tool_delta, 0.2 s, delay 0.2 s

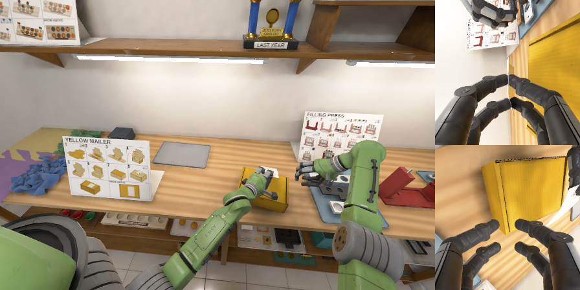R 369 590 444, -45 86 26, -78 -52 36, 20, tips 19 -18 147, 18 18 146, -18 18 147, -18 -18 147. L 214 573 451, 61 31 73, -10 94 -32, 0, tips 18 6 146, 18 -5 146, -18 -1 143, -18 11 147. Base. Camera 744, 0 66 75, 100 0 0

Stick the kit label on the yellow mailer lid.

R494487510502502501501t500500500i500500500m500500500r500500500 L518517498499502500500t500488494i500519490m500512493r500489496 B500500500
